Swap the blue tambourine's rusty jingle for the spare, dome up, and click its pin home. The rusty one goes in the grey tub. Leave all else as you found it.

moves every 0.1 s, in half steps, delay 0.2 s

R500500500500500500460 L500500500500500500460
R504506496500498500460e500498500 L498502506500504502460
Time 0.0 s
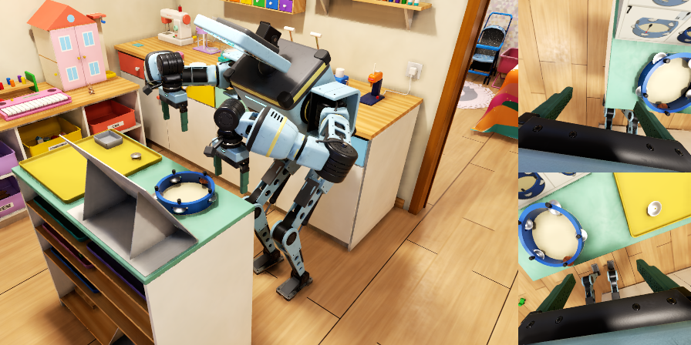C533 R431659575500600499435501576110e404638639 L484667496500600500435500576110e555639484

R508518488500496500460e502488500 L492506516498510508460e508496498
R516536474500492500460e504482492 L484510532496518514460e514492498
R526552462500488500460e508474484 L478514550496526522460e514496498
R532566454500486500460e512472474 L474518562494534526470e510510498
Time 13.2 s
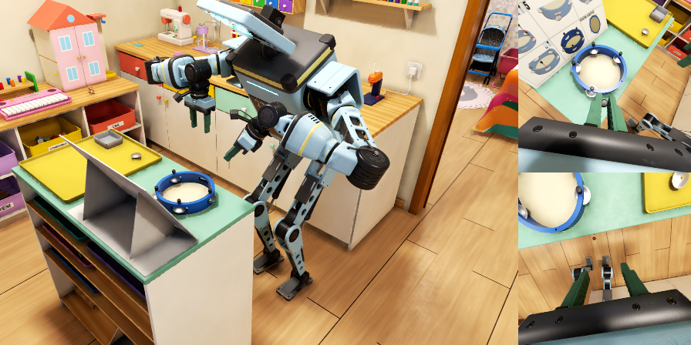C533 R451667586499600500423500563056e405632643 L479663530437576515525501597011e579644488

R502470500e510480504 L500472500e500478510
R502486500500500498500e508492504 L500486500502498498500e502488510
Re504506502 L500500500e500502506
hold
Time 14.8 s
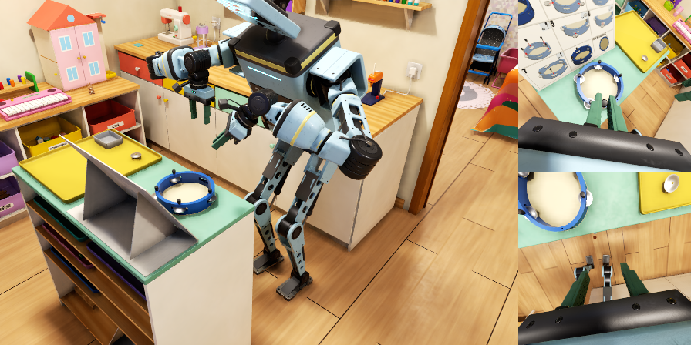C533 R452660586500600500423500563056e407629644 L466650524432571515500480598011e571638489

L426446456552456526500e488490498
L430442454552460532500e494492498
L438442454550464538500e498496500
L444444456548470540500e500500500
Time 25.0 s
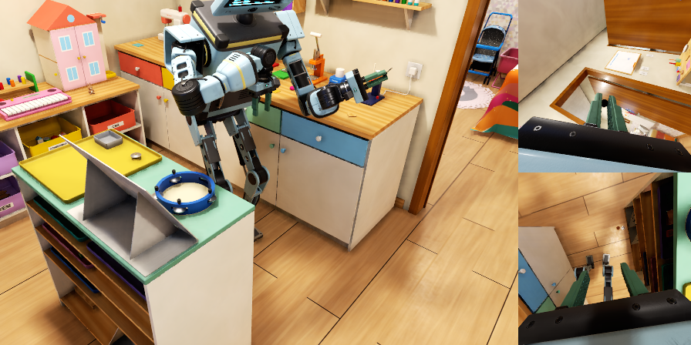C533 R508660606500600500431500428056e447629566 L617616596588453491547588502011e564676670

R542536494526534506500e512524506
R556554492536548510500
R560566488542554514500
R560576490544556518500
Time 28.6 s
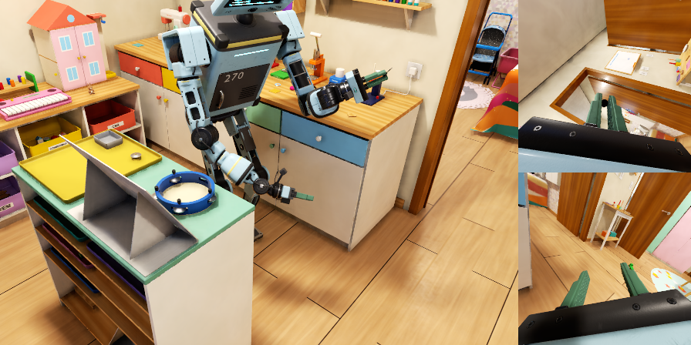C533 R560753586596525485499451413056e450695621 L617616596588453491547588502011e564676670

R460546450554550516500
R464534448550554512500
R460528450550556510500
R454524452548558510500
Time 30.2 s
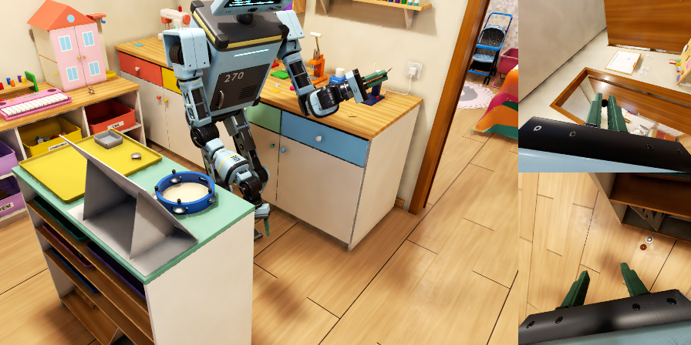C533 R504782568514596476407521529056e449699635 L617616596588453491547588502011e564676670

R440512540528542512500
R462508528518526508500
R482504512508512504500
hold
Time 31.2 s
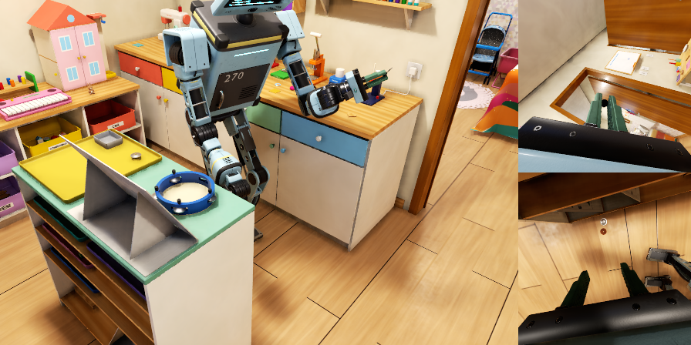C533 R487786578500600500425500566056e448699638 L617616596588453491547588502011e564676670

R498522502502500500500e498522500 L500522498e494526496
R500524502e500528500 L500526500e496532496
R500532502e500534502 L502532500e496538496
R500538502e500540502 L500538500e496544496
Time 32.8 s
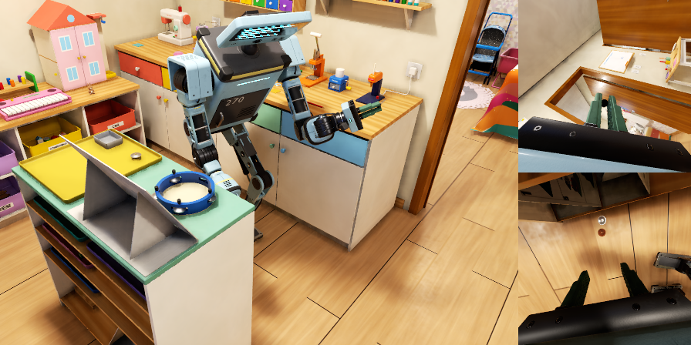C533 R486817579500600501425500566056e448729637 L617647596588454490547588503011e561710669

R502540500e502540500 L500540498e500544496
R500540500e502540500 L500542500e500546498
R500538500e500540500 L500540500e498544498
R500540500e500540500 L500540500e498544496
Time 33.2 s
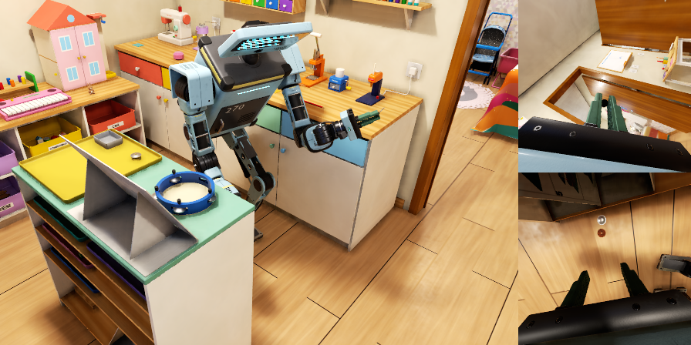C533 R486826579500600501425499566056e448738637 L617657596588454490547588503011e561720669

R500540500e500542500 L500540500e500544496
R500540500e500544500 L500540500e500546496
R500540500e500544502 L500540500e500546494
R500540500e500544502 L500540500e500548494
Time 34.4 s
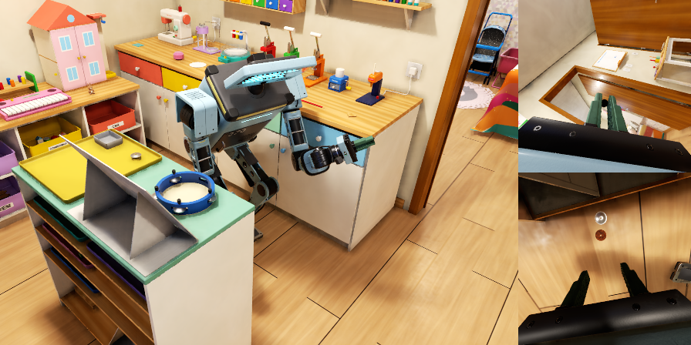C533 R486852579500600501425500566056e448766638 L617683596588454490547588503011e561751666

R500538500e500546502 L500538500e500550492
R500538500e500546502 L500536500e500548492
R500538500e500544502 L500538500e500548492
R502540498e502544500 L500538502e498548494
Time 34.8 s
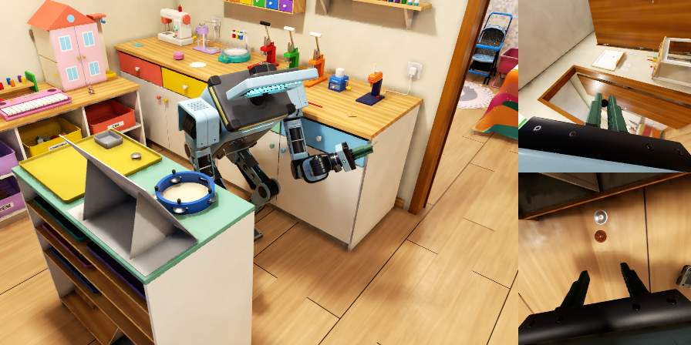C533 R486861579500600501425499566056e448776638 L617692596588454490547588503011e560762664

R502538498e502542500 L500536500e498546492
R502538498e500542500 L500538500e498546494
R500540498e500540500 L498538500498500500500e498546496
R500540498e500540500 L498538502e496544496
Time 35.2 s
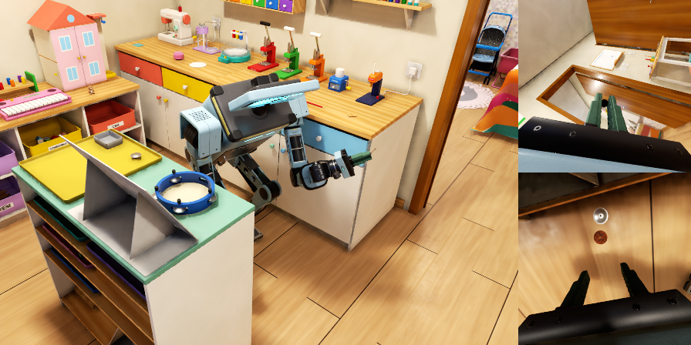C533 R486870579500600501425500566056e448786638 L617700596588454491547588503011e560772663

R502538498e502538500 L500536502e496542496
R500538498e500536500 L500536502e496540498
R500534498e500532500 L498536500e496538500
R500530498498500500500e500528500 L498530500500500498500e496534500
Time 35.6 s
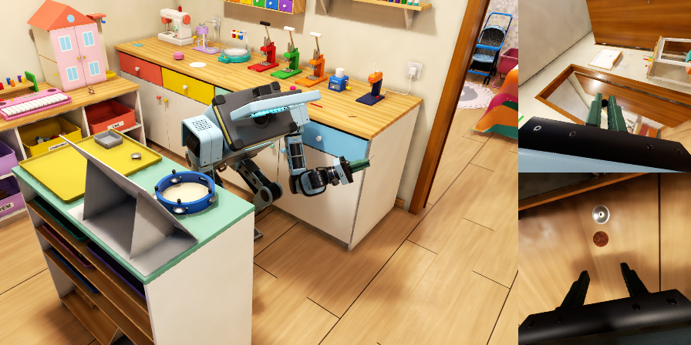C533 R487878578500600501425500566056e448794638 L617708596588454491547588502011e559782662

R502524500e500522500 L500522502e496526500
R500520500e500514498 L500518502e494518502
R500514500e500508498 L500514500e494510502
R500508500 L500510500
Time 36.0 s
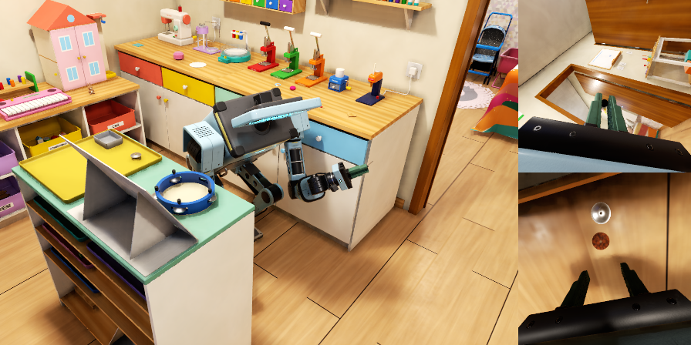C533 R487884578500600500425500566056e448799638 L617714597588453491547588502011e558788662

hold
hold
hold
R494508496
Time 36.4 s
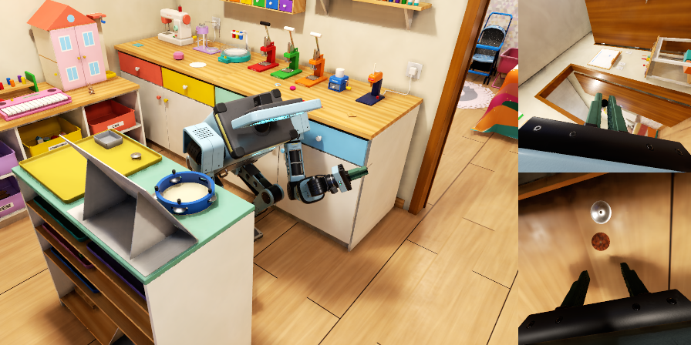C533 R487886578500600500425500566056e448799638 L616716597588453491547588502011e558788662

R488516490
R482526480
R478534474
R474542474502502500500
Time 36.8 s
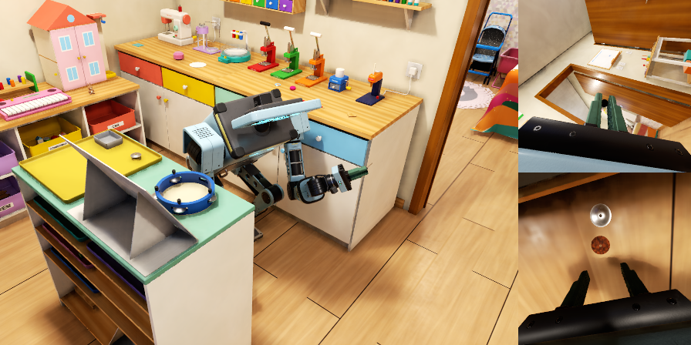C533 R485889576500600500425500566056e448800635 L617716597588453491547588502011e558788662

R478544476502502500494
R486540484500500500500
R494534494
R498526498
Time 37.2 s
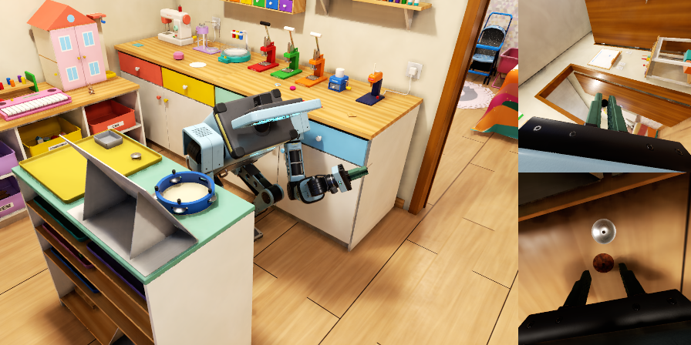C533 R480898571500600501426499567050e449800626 L617716597588453491547588502011e558788662

R500518500
R500510500
R500508500
hold
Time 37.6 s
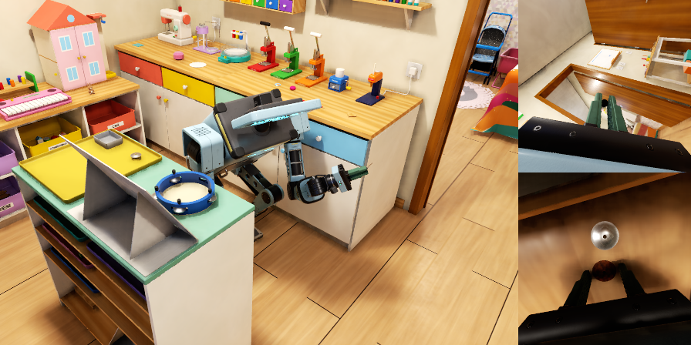C533 R480902571500600500426500567050e450800624 L616716597588453491547588502011e558788662

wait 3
R500506500
hold
R500504500500500500486
hold
hold
R500502502
hold
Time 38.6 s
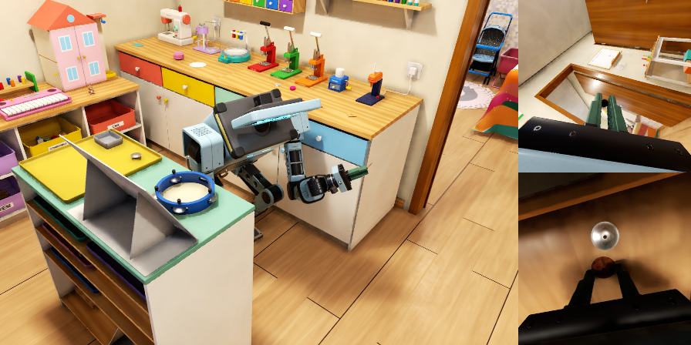C533 R480902570500600500426500567039e450800624 L617716597588453491547588502011e558788662

R500502502500500500496
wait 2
R500498502
R502490502
R504480504
R506470508
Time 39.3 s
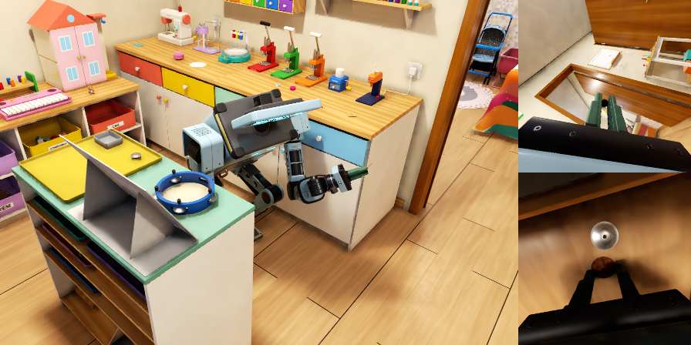C533 R480901571500600500426500567039e450800625 L617716597588453491547588502011e558788662

R512464512
R514464516
R514466516
R512474512
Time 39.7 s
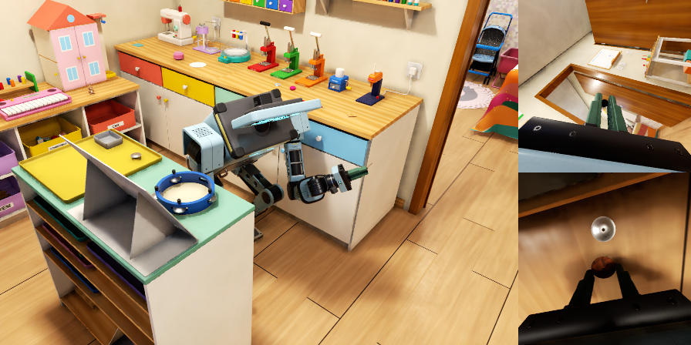C533 R482894573500600500425500567039e448800631 L617716597588453491547588502011e558788662

R508484508
R504492504
hold
hold
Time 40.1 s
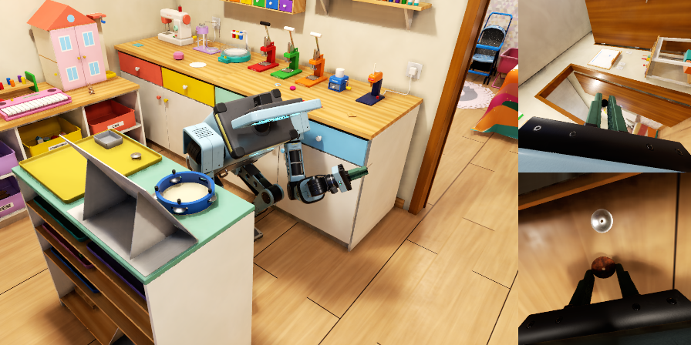C533 R484890575500600500425500567039e448800634 L617716597588453491547588502011e558788662

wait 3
R498494500e496496498 L500494500e492494498
R498482500e494488502 L500480500e486484494
R500464500e494478506 L498464500e484472490
R502450500e496472508 L498450502e486462488
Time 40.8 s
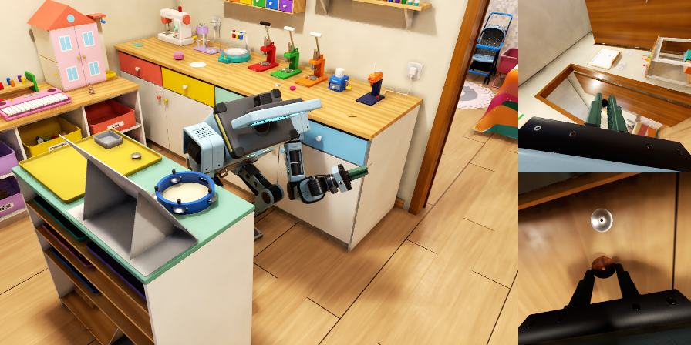C533 R484889575500600500425500567039e448798635 L617715597588453491547588502011e556787661

R502446500e496468508 L498444502e490458488
R500452500e498466504 L500450502e492458494
R500458498e500464502 L500456500e494458498
R502458498500500498500e500462502 L500456500e494456500
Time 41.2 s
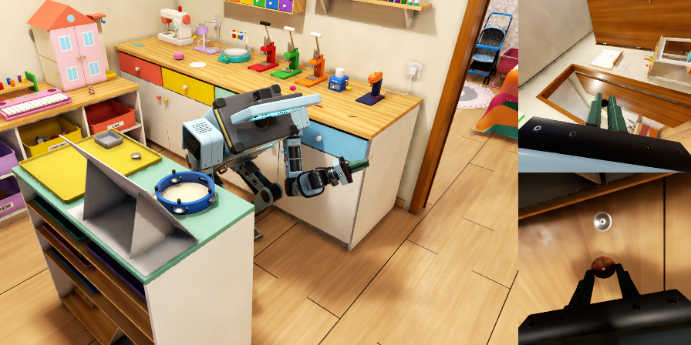C533 R484878575500600500425500567039e447792636 L616704597588453491547588502011e554778659

R502460500e500460500 L500458500e496454502
R500460500e500458500 L500460500e496454504
R498464500e500458496 L502468498e496454506
R498478502e502460492 L502480498e496460512
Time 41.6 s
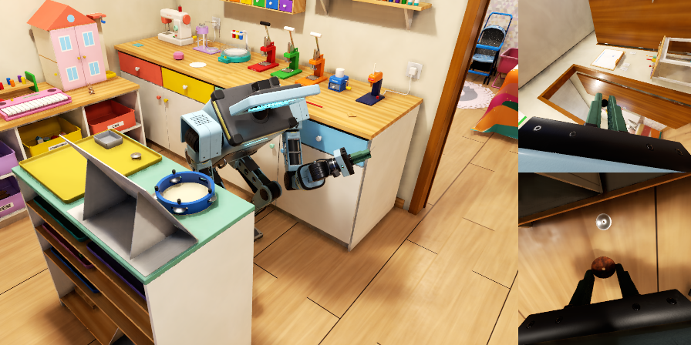C533 R484869575501600500425501567039e447783636 L616694597588453491547588502011e553768659

R498494502500500502500 L502496498
hold
hold
hold
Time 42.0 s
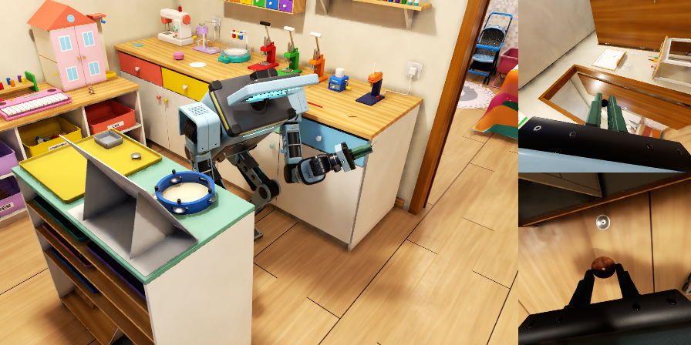C533 R484865575500600500425500567039e447778635 L617691597588453491547588502011e552763661

hold
hold
R500494500 L500494500
R502488498e504488500 L498486500e498486500
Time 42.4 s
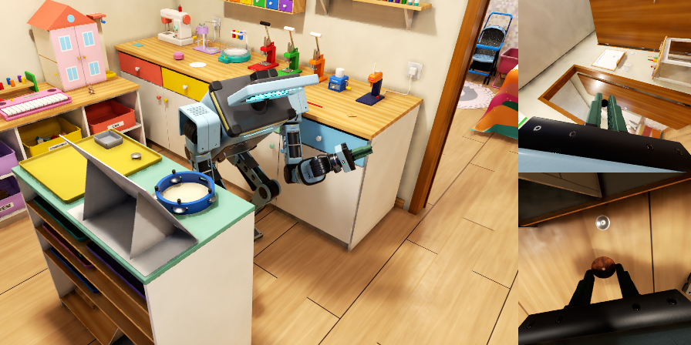C533 R484865575500600500425500567039e447778635 L617691596588453491547588502011e552763661

R502480498e506476500 L498480502e496476504
R500474498e506470500 L498474502e498468506
R500470500e504466500 L500470500e500464506
R502464500e504458500 L500462500e500456506
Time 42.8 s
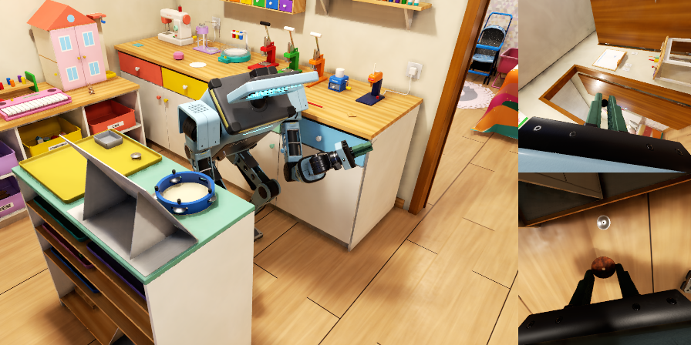C533 R484861575500600500425500567039e448774636 L616687597588453491547588502011e552759661

R502458498e506454502 L500456502e498450506
R500452498e504452504 L500452502498500500500e498448502
R500448500500500498500e502454504 L500450500e500446502
R500454500e502454502 L500454500e500448504
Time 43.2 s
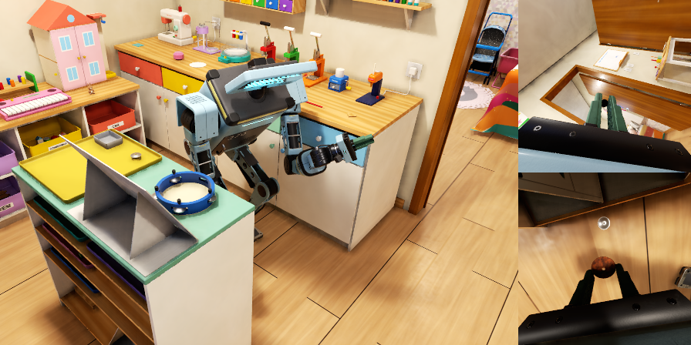C533 R484851575500600500425500567039e449764636 L616677597588453491548588502011e552748662

R500456500e502454500 L500456500e500450504
R502460500e502454498 L500460500e500452506
R500462500e502454498 L500460500e500452506
R500460498e502454498 L500460500e500452506
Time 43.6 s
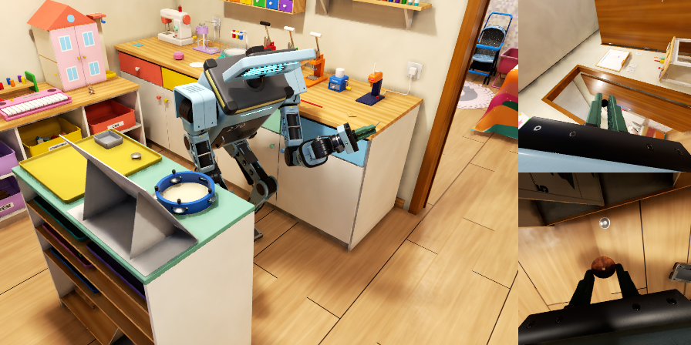C533 R484841575501600500425501567039e449754636 L616667597588453491548588501011e552737663

R500458500e502456498 L500460500e500452504
R500460500e502456498 L500462500e500454506
R500460500e502456500 L500460500e500454504
R500462500e502458498 L500460500e500454504
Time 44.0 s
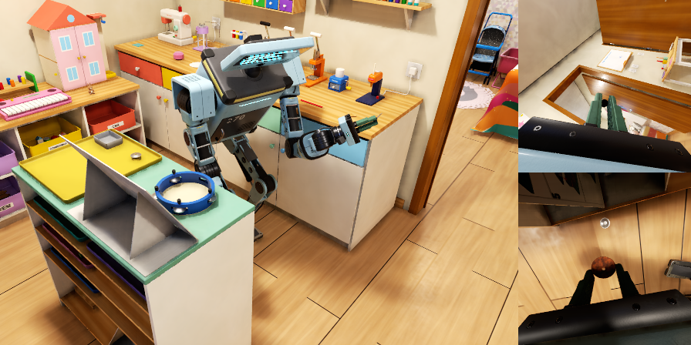C533 R484832575501600500426501567039e450744636 L616658597588453491548588501011e552726664

R500460500e502458500 L500458500e500454502
R500458500e502458500 L502460500e500456502
R500460500e500458500 L502462500e500456502
R500460500e500460500 L500460498e500456502
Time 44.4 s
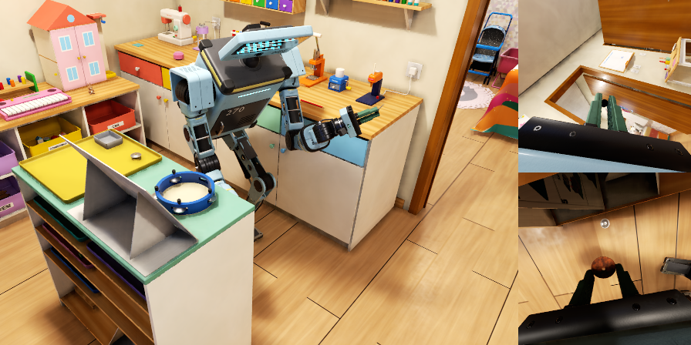C533 R485823574501600500426501567039e450735636 L616649597588453491548588502011e552716665

R500458500e500460500 L500458498e500456500
R500460500e502460500 L500460500e500456502
R500462500e502460500 L500462500e500458504
R500458500e502460502 L500458500e502458502
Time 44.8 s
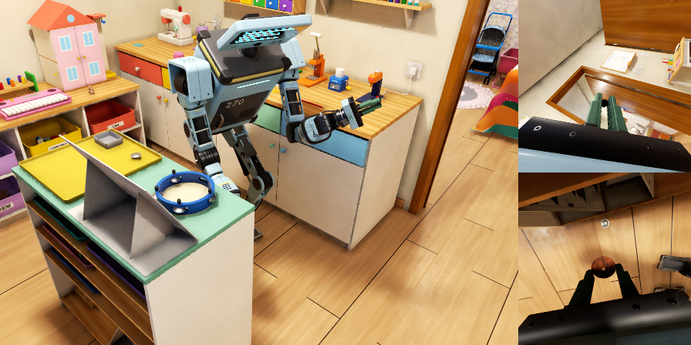C533 R484814574501600500426501567039e450726636 L616640597588453491548588501011e552707665

R500458500e502460502 L500458500e502456500
R500460500e502460500 L500460500e500458502
R500462500e500460498 L500460500e500458502
R502458498e500460500 L500456500e500456500
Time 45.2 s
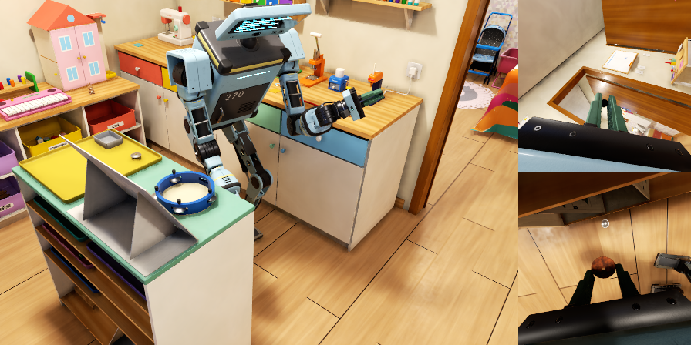C533 R484805574501600500426501567039e451717636 L616631597588453491548588502011e552697665

R502458498e502460500 L500458500e500456500
R500460500e502458500 L500460500e500456502
R500460500e500458500 L500460500e502456504
R502456500e500458502 L500458500e502454502
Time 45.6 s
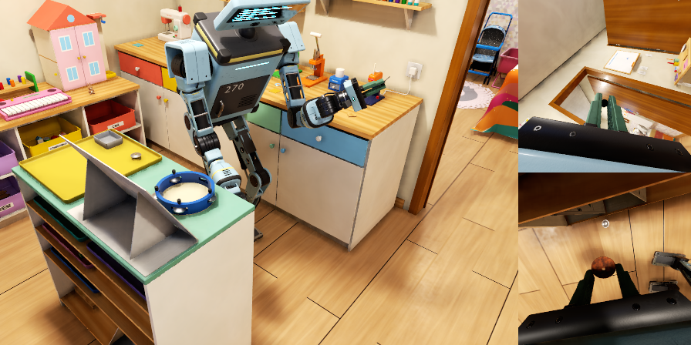C533 R485796574501600500426501567039e451708636 L616622597588453491548588502011e552688666

R500460498e502456500 L500458500e500454504
R502460498e502454498 L500458500e500452504
R502456498e500454500 L500456500e502450504
R502454498498500500500e500452500 L500454502e502450504
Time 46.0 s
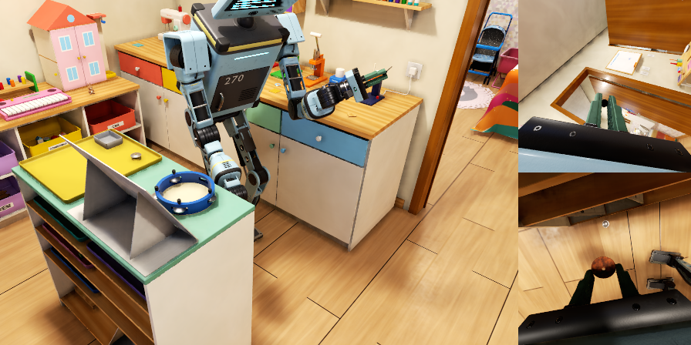C533 R485787574501600500426501567039e451699635 L616613597588453491548588502011e553678666

R500458500e500450498 L500456502e500448506
R500460500e502448494 L500458500e500446506
R500458498e502446492 L500458500e500444508
R500460500e502446492 L500460500498500500500e500444508
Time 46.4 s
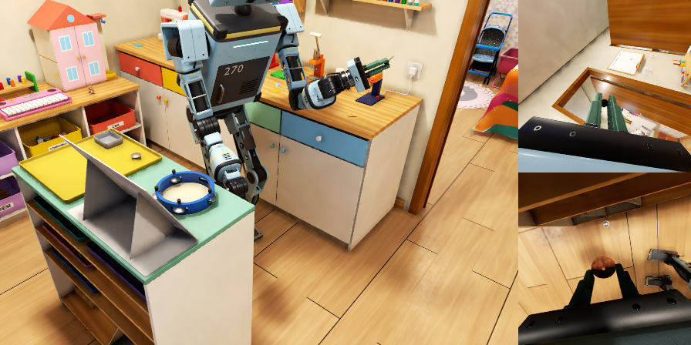C533 R485778574501600499426502567039e452688635 L616603597588452491548588501011e553666668

R500460500e500444492 L500458502e500442510
R498462502e500442488 L500464500e498442512
R498466502e500438484 L500468498502500500500e498440514
R498474502e502434474 L500476498e498440516
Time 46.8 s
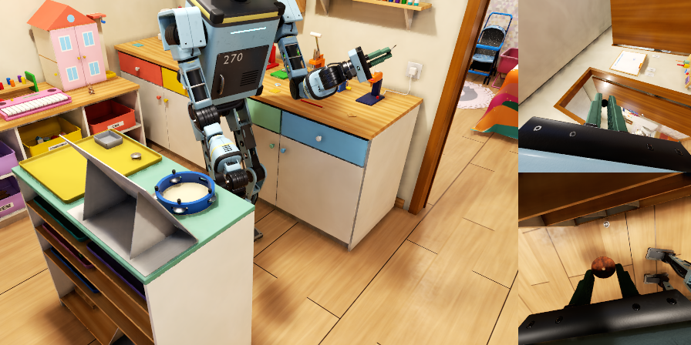C533 R485769574501600499426502567039e452675633 L616594597587452492548588501011e553654670

R496480504e502448478 L502484500e498454512
R496486506502500502500e500468488 L502494498502500502500e498472508
R494498508e500488496 Le500488502
R498500502 L502502498500500502500
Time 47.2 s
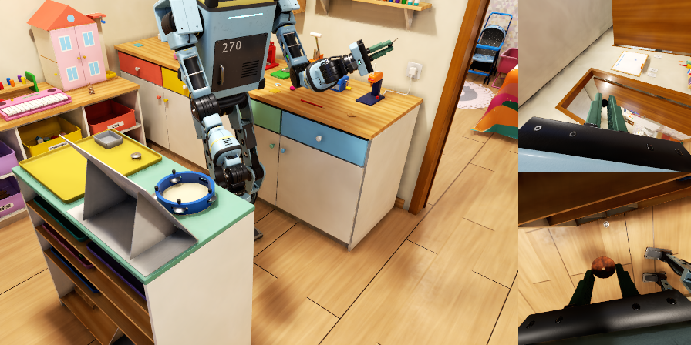C533 R484765575500600500426500567039e452664628 L616591597588453491548588502011e553643672

hold
R502496498500500500500 L500494500500500500500
L498492502
hold
